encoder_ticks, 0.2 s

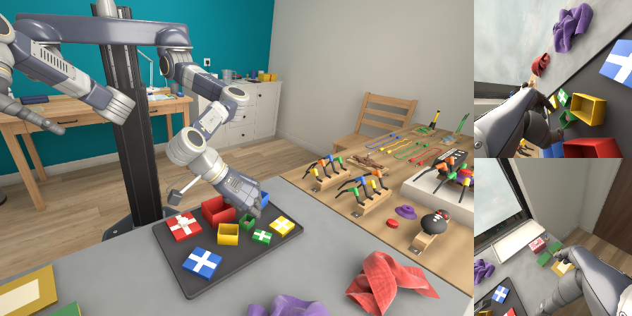R joints -46 73 52 96 -44 -98 33, 582 -88 272, 24 62 -75, 72 -63 -29, 96, tips 15 -12 123, 21 106 124, 4 106 125, -13 107 122, -28 104 102. L joints 27 72 -87 60 28 -96 61, 601 323 57, -31 40 -86, -79 -62 0, 20, tips 15 -22 124, 15 -72 125, 6 -43 74, -9 -40 66, -22 -40 59. Torso joints 524. Base. Camera 1029 140 451, -84 29 -45, 31 95 4
1522,2877,2643,3139,1548,934,2426,96,15,-12,123,21,106,124,4,106,125,-13,107,122,-28,104,102,2360,2869,1061,2730,2367,953,2737,20,15,-22,124,15,-72,125,6,-43,74,-9,-40,66,-22,-40,59,524,0,0,2048

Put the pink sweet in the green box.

1523,2880,2641,3138,1546,931,2426,96,15,-12,123,21,106,124,4,106,125,-13,107,122,-28,104,102,2377,2888,1050,2760,2389,954,2731,20,15,-22,124,15,-72,125,6,-43,74,-9,-40,65,-21,-39,59,522,0,0,2048
